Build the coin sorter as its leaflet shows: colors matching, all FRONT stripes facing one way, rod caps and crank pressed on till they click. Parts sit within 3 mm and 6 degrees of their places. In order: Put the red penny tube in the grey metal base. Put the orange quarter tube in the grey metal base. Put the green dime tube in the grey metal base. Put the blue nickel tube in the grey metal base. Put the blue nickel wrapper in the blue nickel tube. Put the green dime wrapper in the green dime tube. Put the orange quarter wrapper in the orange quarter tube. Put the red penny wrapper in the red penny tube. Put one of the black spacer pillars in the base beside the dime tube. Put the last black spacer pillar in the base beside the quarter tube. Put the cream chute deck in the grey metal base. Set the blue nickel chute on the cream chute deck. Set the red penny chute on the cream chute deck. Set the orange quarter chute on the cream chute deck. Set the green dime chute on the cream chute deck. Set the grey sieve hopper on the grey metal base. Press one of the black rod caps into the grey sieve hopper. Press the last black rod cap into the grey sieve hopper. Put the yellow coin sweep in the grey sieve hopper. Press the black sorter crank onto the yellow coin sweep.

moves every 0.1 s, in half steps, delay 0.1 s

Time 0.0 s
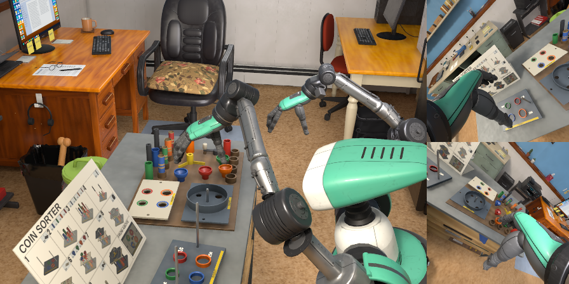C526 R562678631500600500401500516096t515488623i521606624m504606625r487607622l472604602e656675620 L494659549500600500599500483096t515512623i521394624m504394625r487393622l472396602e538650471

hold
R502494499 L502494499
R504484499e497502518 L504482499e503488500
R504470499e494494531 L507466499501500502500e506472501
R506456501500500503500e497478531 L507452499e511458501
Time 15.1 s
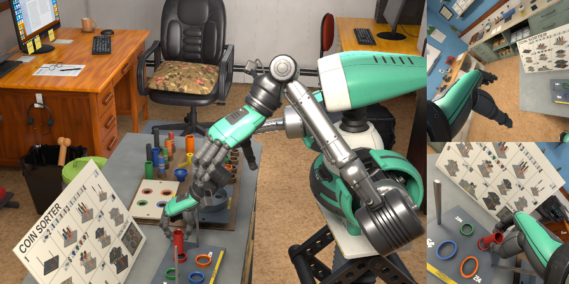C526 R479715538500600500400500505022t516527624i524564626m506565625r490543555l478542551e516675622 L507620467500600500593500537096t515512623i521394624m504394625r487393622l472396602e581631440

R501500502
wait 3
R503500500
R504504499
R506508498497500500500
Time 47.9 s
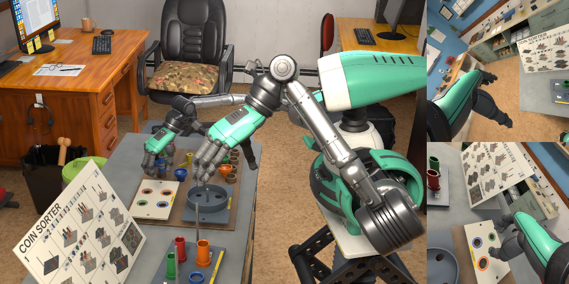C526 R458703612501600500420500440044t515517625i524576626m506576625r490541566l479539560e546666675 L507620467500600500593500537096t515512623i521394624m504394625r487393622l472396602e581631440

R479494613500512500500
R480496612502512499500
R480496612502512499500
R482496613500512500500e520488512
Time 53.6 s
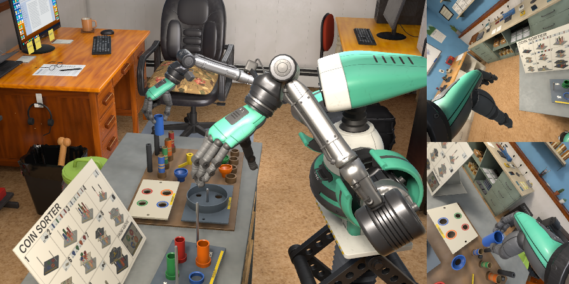C526 R456675642500600500406500465024t515527624i524566625m506566625r490542556l478542551e552658679 L507620467500600500593500537096t515512623i521394624m504394625r487393622l472396602e581631440

R531506389
R531508389
R531510389
R529512391e467500478
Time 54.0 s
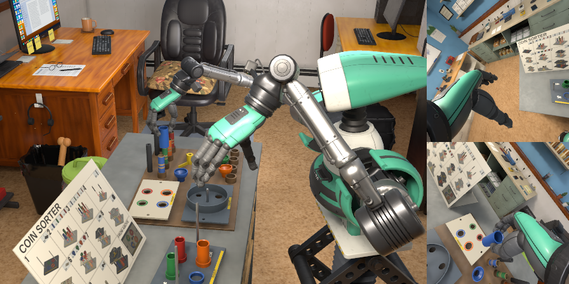C526 R463677619500600500406500465024t515527624i524566625m506566625r490542556l478542551e547659676 L507620467500600500593500537096t515512623i521394624m504394625r487393622l472396602e581631440

R529512391e463496474
R529512391
R529512391
R531516389
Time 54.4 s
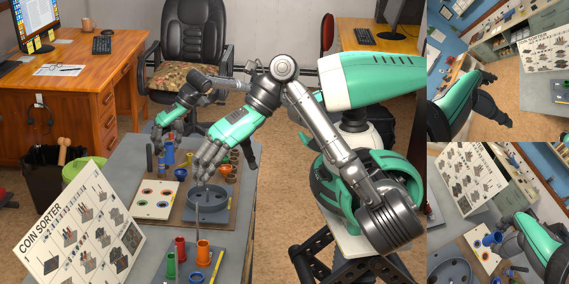C526 R468679599500600500407500465024t515527624i524566625m506566625r490542556l478542551e541659672 L507620467500600500593500537096t515512623i521394624m504394625r487393622l472396602e581631440

R531516389
R531518392e449498441
R531518392e451496437
R531518392e451498431
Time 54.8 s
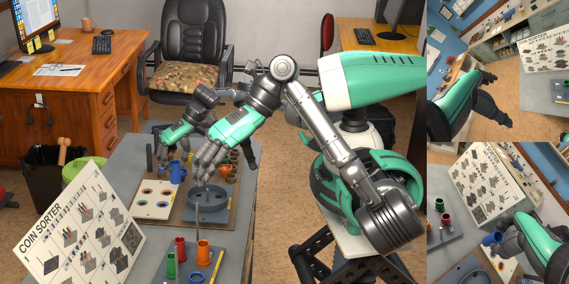C526 R476683573501600500407500464024t515527624i524566625m506566625r490542556l478542551e528660657 L507620467500600500593500537096t515512623i521394624m504394625r487393622l472396602e581631440

R531520392
R531522392
R529520391
R531522392
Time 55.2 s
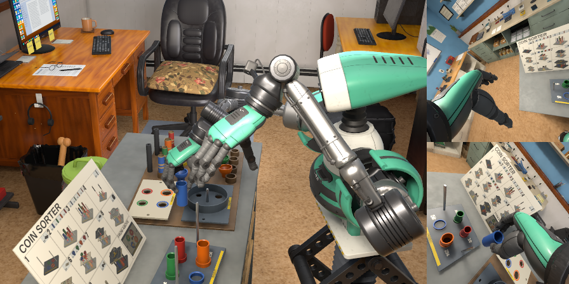C526 R482687553501600499407500464024t515527624i524566625m506566625r490542556l478542551e520660645 L507620467500600500593500537096t515512623i521394624m504394625r487393622l472396602e581631440

R532524394e475498407
R530530395e481498404
R527540400
R525558410
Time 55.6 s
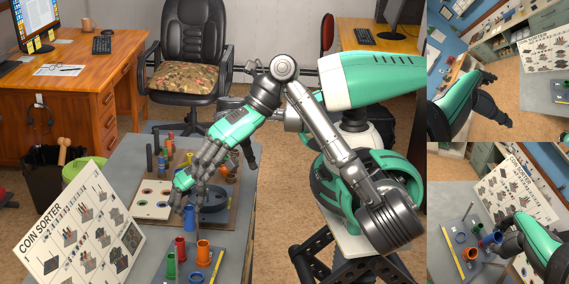C526 R488692531501600500407501464024t515527624i524566625m506566625r490542556l478542551e515660625 L507620467500600500593500537096t515512623i521394624m504394625r487393622l472396602e581631440

R519570435498500501500
R510582468
R503574495e503530497
R501550502
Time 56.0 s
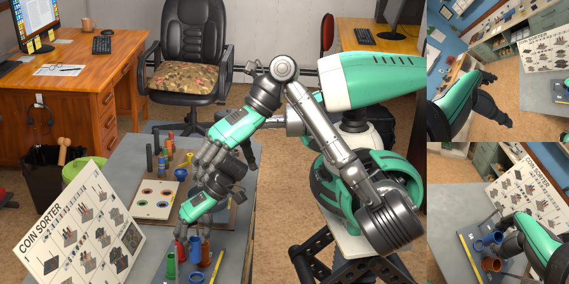C526 R492708517501600499407500464024t515527624i524566625m506566625r490542556l478542551e514668613 L507621466500600500593500537096t515512623i521394624m504394625r487393622l472396602e581631440

R500524503
R498512501
R500504500
hold
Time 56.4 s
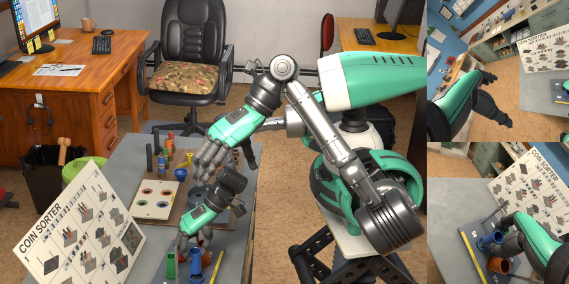C526 R492713517500600499407500464024t515527624i524566625m506566625r490542556l478542551e515669613 L507620467500600500593500537096t515512623i521394624m504394625r487393622l472396602e581631440

hold
hold
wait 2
R501502502501500502500
R503504500
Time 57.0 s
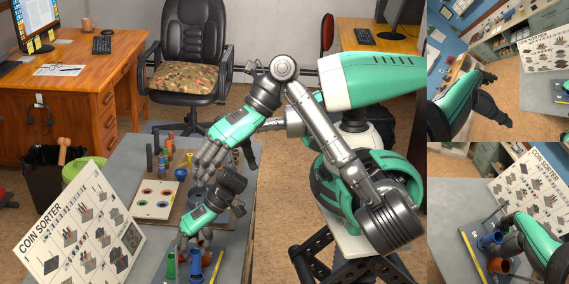C526 R492714517500600499407500464024t515527624i524566625m506566625r490542556l478542551e515670613 L507620467500600500593500537096t515512623i521394624m504394625r487393622l472396602e581631440

R503508500
R503510500501500502500
R504510502
R503510500
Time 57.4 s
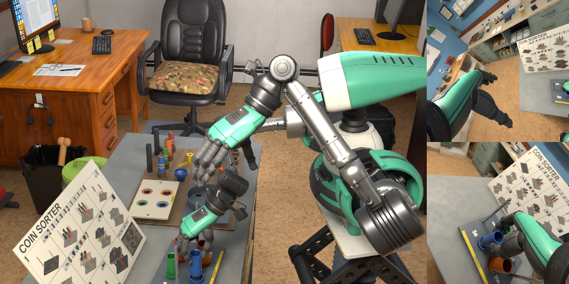C526 R493716517499600500407499464024t515527624i524566625m506566625r490542556l478542551e515670613 L507620467500600500593500537096t515512623i521394624m504394625r487393622l472396602e581631440

R501510502
R500510500
R500510500
R500510500
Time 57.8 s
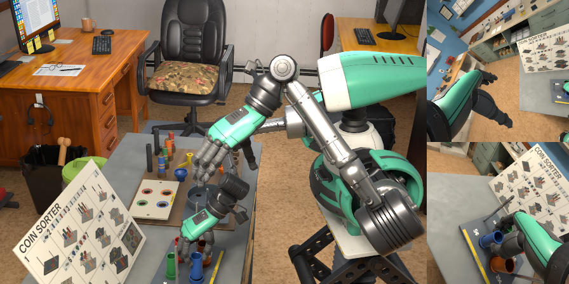C526 R493718517499600500407499464024t515527624i524566625m506566625r490542556l478542551e515671613 L507620467500600500593500537096t515512623i521394624m504394625r487393622l472396602e581631440

R500510500
R500510500
R501510502
R501508502
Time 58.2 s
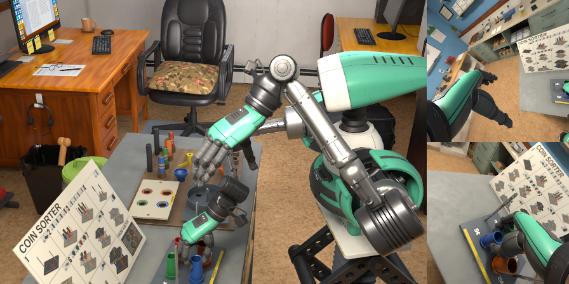C526 R493720517499600500407499464024t515527624i524566625m506566625r490542556l478542551e515673613 L507620467500600500593500537096t515512623i521394624m504394625r487393622l472396602e581631440

R501506502t503513497i498492498m500493497r500501500
hold
hold
Rt501510498i499494499m500495499
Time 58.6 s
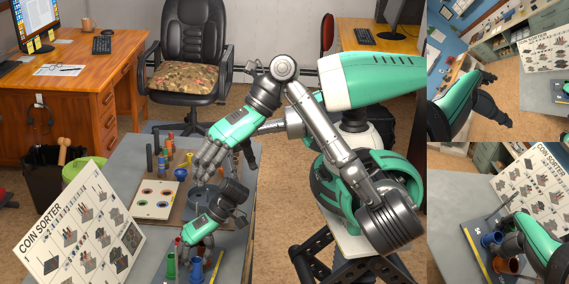C526 R493721517499600500407499464024t516527624i524566625m506566625r490543556l478542551e515673613 L507620467500600500593500537096t515512623i521394624m504394625r487393622l472396602e581631440

Rt500504500i500498500m500499500
Rt499500500i500501500m500501500
R500502500t500499500i500501500m500501500
Rt500498500i500502500m500502500
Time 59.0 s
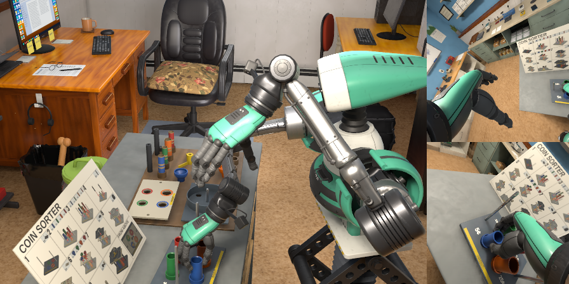C526 R493721517499600500407499464028t515525625i524567626m506567625r490543556l478542551e515673613 L507620467500600500593500537096t515512623i521394624m504394625r487393622l472396602e581631440

Rt500498500i500502500m500502500
Rt500494500i500506500m500506500r500499501l500499501
Ri500506500m500506500r500500503l500500503
Rt500496500r500499504l500499504
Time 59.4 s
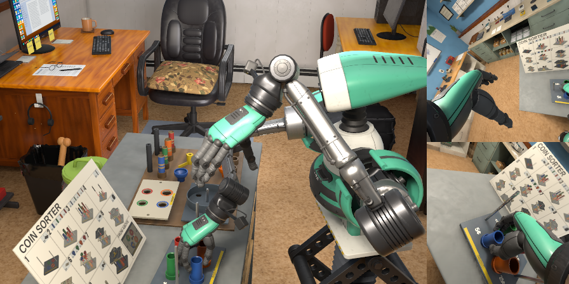C526 R493721517499600500407499464035t515521625i524571626m506571625r490542557l478541552e515673613 L507620467500600500593500537096t515512623i521394624m504394625r487393622l472396602e581631440

Rr500497505
Rr500498506l501498505
Rl501498503
R500496500r500501503l501499503
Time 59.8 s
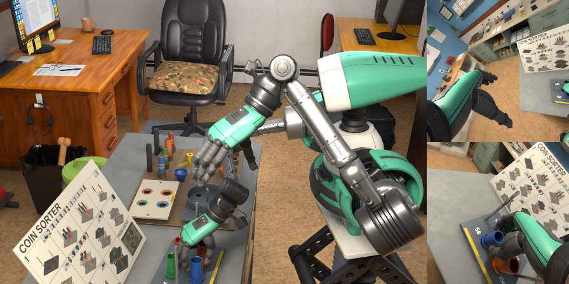C526 R493721517499600500407499464041t515519625i524574626m506574625r490540564l479539558e515673613 L507620467500600500593500537096t515512623i521394624m504394625r487393622l472396602e581631440

R500486500
R500472500r500500501l500500501
R501448502l500500501e496472501
R499426506e495462504
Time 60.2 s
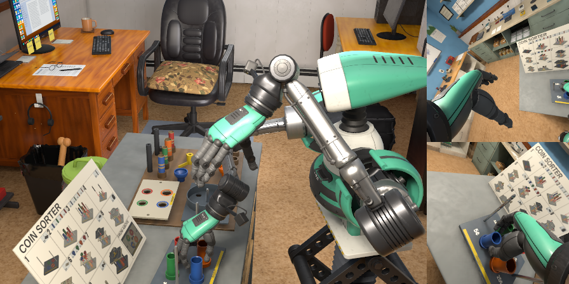C526 R493717517499600500407499464041t515519625i524574626m506574625r490540566l479539559e515672613 L507620467500600500593500537096t515512623i521394624m504394625r487393622l472396602e581631440

R495408522e495456519
R490404544
R483416571
R477434589
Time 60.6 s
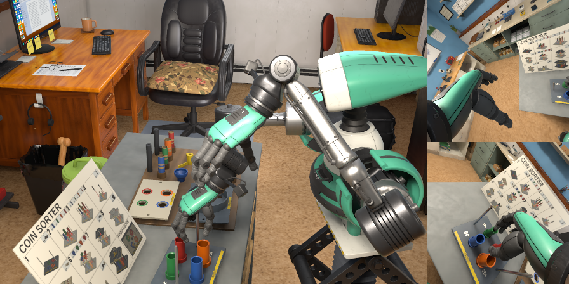C526 R491699524499600500407499464041t515519625i524575626m506574625r490540566l479539560e514664617 L507621467500600500593500537096t515512623i521394624m504394625r487393622l472396602e581631440

R473456602
R471474609e523494600
R470490612e531498601
R472498614e540504599
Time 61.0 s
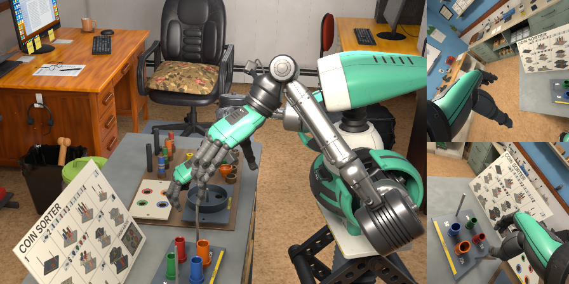C526 R484691548499600500407499464041t515519625i524575626m506574625r490540566l479539560e519661641 L507621467500600500593500537096t515512623i521394624m504394625r487393622l472396602e581631440

R472504614e547506596
R470506615e555506592
R469506613e558504584
R470506612
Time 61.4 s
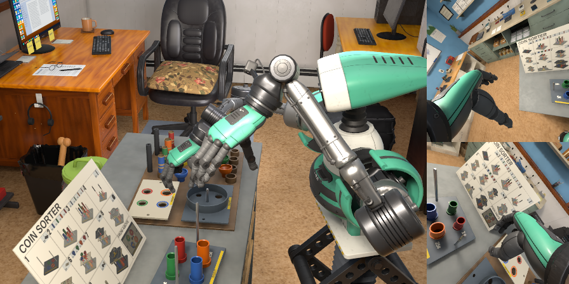C526 R478692572499600500407499464041t515519625i524575626m506574625r490540566l479539560e530662660 L507620467500600500593500537096t515512623i521394624m504394625r487393622l472396602e581631440

R470510612
R470510612500502500500
R472510614
R472510614
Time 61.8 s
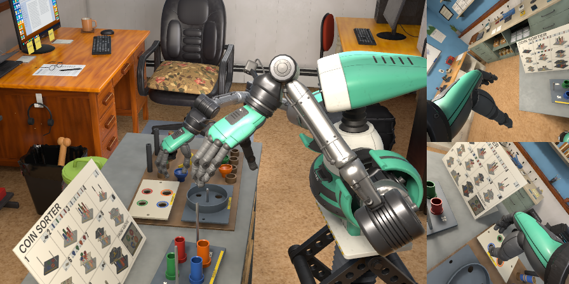C526 R472694595499600500406499465041t515519625i524575626m506574625r490540566l479539560e543663673 L507620467500600500593500537096t515512623i521394624m504394625r487393622l472396602e581631440

R472510614
R470512612
R470514612
R470514612
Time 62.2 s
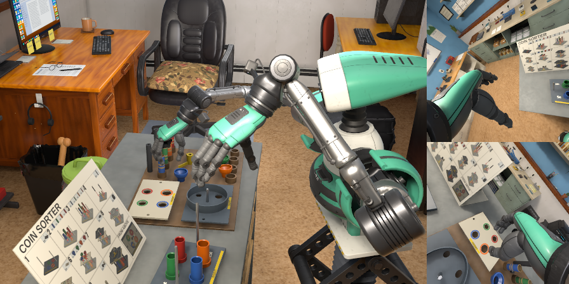C526 R466696616499600500406499465041t515519625i524575626m506574625r490540566l479539560e552663679 L507620467500600500593500537096t515512623i521394624m504394625r487393622l472396602e581631440

R470514612
R472514611
R473514612e516492507
R472518608e508494504
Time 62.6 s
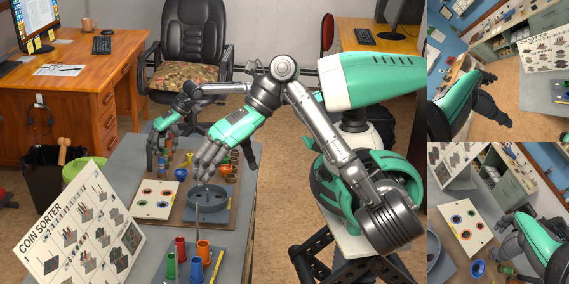C526 R459700642499600500406499465041t515519625i524575626m506574625r490540566l479539560e560662683 L507620467500600500593500537096t515512623i521394624m504394625r487393622l472396602e581631440

R477530591
R482542566
R491540536
R497530513
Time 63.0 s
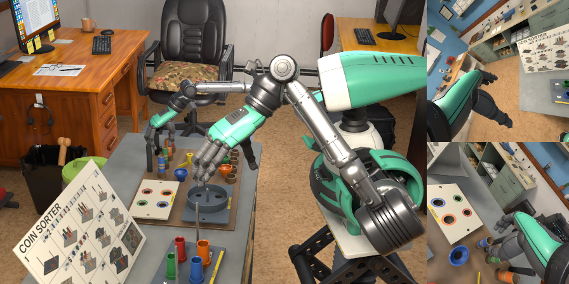C526 R455707657499600500406499465041t515519625i524575626m506574625r490540566l479539560e560662683 L507620467500600500593500537096t515512623i521394624m504394625r487393622l472396602e581631440

R501516502
R502508499
hold
hold
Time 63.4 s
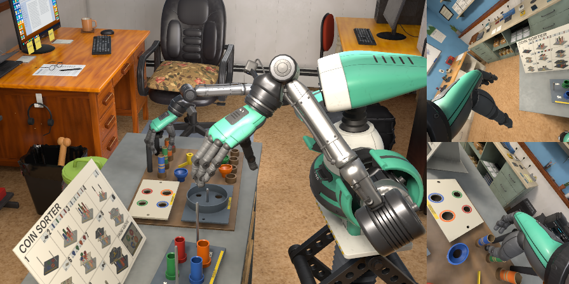C526 R455710657499600500406499465041t515519625i524575626m506574625r490540566l479539560e560663683 L507620467500600500593500537096t515512623i521394624m504394625r487393622l472396602e581631440

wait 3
R497516497500498497500t500503500i500498500m500499500
R496532495t500507499i500496499m500497499r500500499l500500499
R496542495t500502500i500498500m500499500r499500500l501500500
R500540497t500505499i500497499m500497499r500500499l500500499
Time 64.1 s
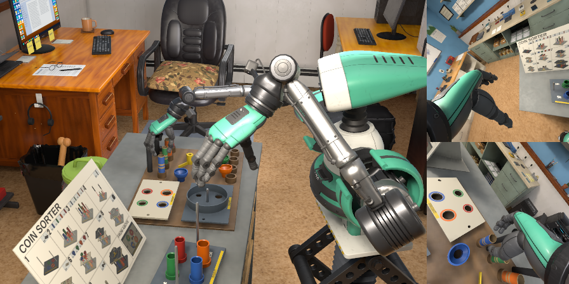C526 R454713656500600500407500464037t515521624i524573625m506573625r490540566l479539559e559663682 L508620467500600500593500537096t515512623i521394624m504394625r487393622l472396602e581631440

R502524499t500498500i500501500m500499500r500500501l500500501
R501508502
Ri500501501
hold
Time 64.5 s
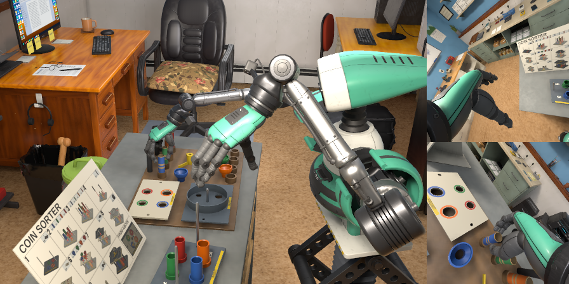C526 R454718656500600500407500464034t515523624i524572625m506572625r490540566l479539560e559664682 L507620467500600500593500537096t515512623i521394624m504394625r487393622l472396602e581631440

Rt500502500i500498500m500498500
Rt500504501i500494500m500496501
Ri500494500
Rt500504500i500494500m500496500
Rt500506500i500494500m500495500
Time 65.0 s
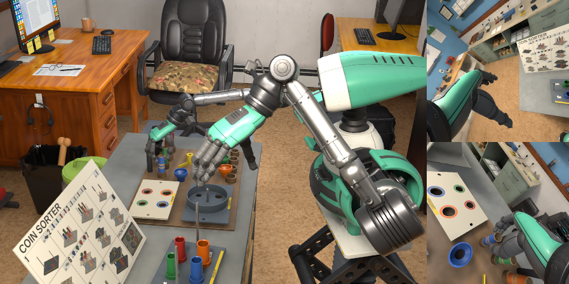C526 R454718656500600500407500464027t515525625i524567626m506568626r490540566l478539560e559665682 L507620467500600500593500537096t515512623i521394624m504394625r487393622l472396602e581631440

Rt500506500i500494500m500495500
Rt500505500i500494500m500495500
Rt500500499i500499500m500495500
Ri499499499m500494500
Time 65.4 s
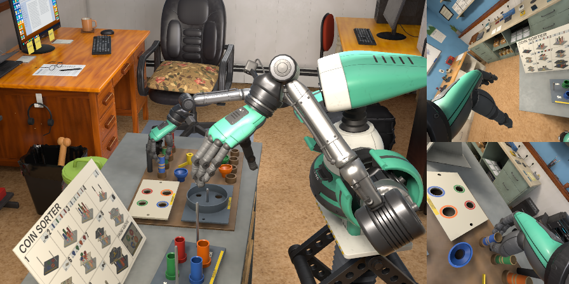C526 R454718656500600500407500464019t515529625i524562626m506562626r490540566l478539560e559664682 L507620467500600500593500537096t515512623i521394624m504394625r487393622l472396602e581631440

Rt501506498i499495498m500499499
Rt501512498i499493499m500499499r500500498l500500498
Rt501514497m500499498r500500497l501500497
R502498499i499493498m500497498
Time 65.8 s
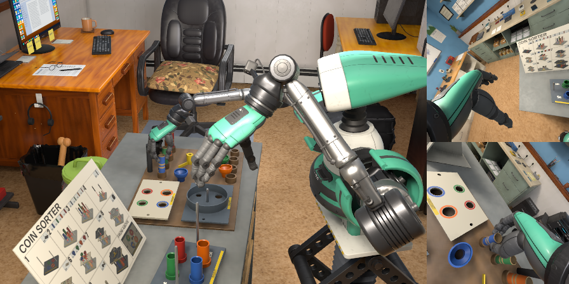C526 R454718656500600500407500464017t515530624i524561626m506562626r490540565l478539559e559664682 L507620467500600500593500537096t515512623i521394624m504394625r487393622l472396602e581631440

R502488499t501510498m500496498r500500497l501501497
R500474500r500500497
R500454497r500500497l500500498
R504442486500502500500t502511497r500500497l500500498
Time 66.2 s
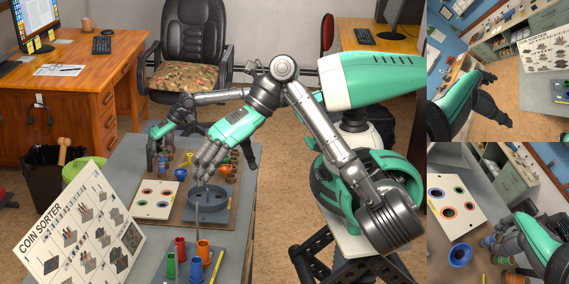C526 R454715656500600500407500464017t514530625i525561626m506562625r490540562l479540556e559664682 L507620467500600500593500537096t515512623i521394624m504394625r487393622l472396602e581631440

R512440454500506500500t503512497l500500498
R520452424499508498500r500501497l500501498
R524464403500508500500t503512497i498492498m500495498l500501498
R526474396500508500500t503513496l500501498
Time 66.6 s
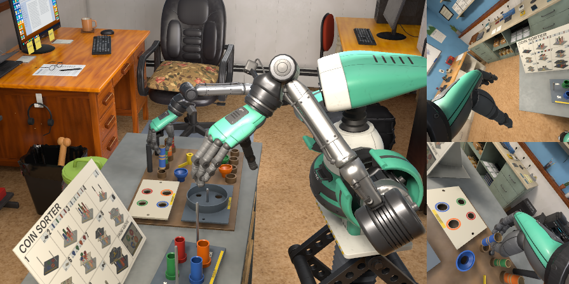C526 R457705647500600500405500467017t514530625i525561626m506562625r490540559l479540553e559662682 L507620467500600500593500537096t515512623i521394624m504394625r487393622l472396602e581631440

R529478393500508500500t502514496r500501498e481494492
R529478393499508498500i498491497l500501499
R527478395499510498500r499501499
R526480393499510498500
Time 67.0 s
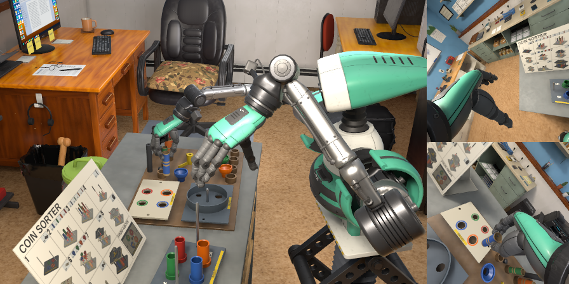C526 R463699626500600500404500473016t515531624i524561626m506561625r490541556l478541551e556662681 L507621467500600500593500537096t515512623i521394624m504394625r487393622l472396602e581631440

R529480393500508500500r499502499
R529480393502508499500
R529482393502508499500
R528482392500508500500e436496447
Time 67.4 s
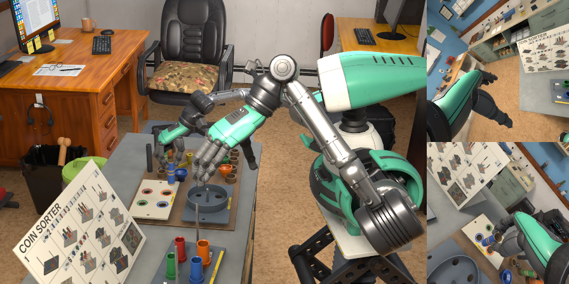C526 R469695604500600500402500480016t514530624i524561626m506561625r490543556l478542551e546663675 L507620467500600500593500537096t515512623i521394624m504394625r487393622l472396602e581631440

R528484392500508500500e436494444
R529486393500508500500e434494432
R529490393499508498500e436498425
R528484392500508500500e440492417
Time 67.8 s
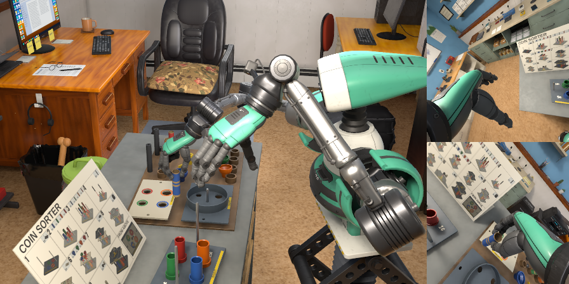C526 R476692579500600500401500487016t514530624i524561626m506561625r489543556l478542551e529662659 L507621467500600500593500537096t515512623i521394624m504394625r487393622l472396602e581631440

R531488392500510500500e444490409
R531490392500510500500t503513497e450490404
R529492393500508500500e457490401
R528492392500508500500e465488397
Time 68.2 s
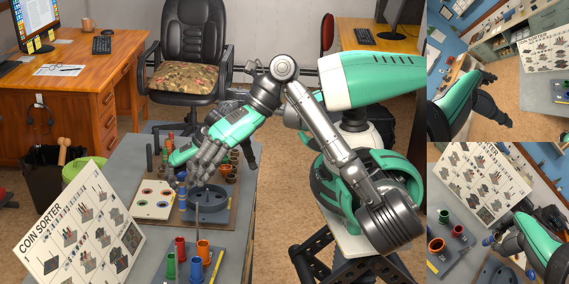C526 R482690556501600500400501494016t514530625i524561626m506561625r489543556l478542551e518660639 L507620467500600500593500537096t515512623i521394624m504394625r487393622l472396602e581631440

R528492392498508501500e474486392
R531492392498508501500
R531490392500508500500e492472390
R530496398500508500500e502450398
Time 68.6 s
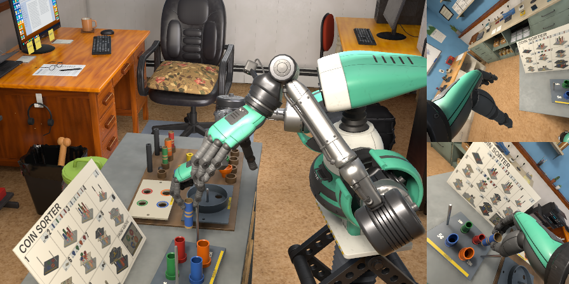C526 R487688536500600499400500499016t515530625i524561626m506561625r489543556l478542551e514657621 L507620467500600500593500537096t515512623i521394624m504394625r487393622l472396602e581631440

R524512416498508501500e508454418
R516530440498508501500e509482441
R509532470e504502471
R502526493e500512490
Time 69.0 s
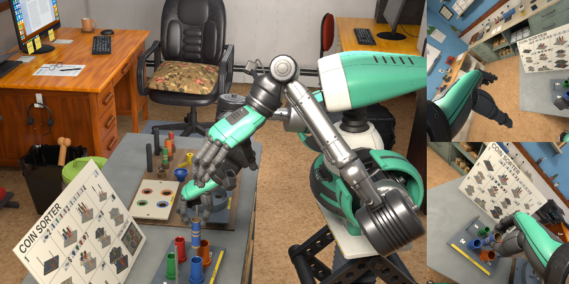C526 R492691518500600500400500505016t515530625i524561626m506561625r489543556l478542551e515650603 L507620466500600500593500537096t515512623i521394624m504394625r487393622l472396602e581631440

R500514503
R498506501
R500502500
hold
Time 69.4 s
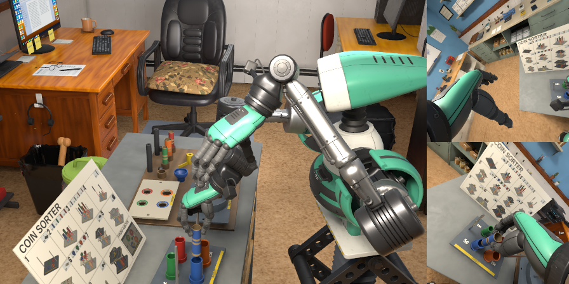C526 R493694517500600499400500505016t515530625i524561626m506561625r489543556l478542551e515652602 L507620467500600500593500537096t515512623i521394624m504394625r487393622l472396602e581631440

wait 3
R500500500
hold
R501504502499500498500
R500508503496500498500
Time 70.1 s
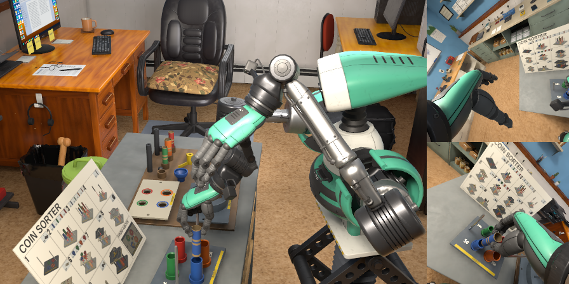C526 R493695517500600499400500505016t515530625i524561626m506561625r489543556l478542551e515652602 L507620467500600500593500537096t515512623i521394624m504394625r487393622l472396602e581631440

R500510503
R500510503496500501500
R498512501497500500500
R500512500
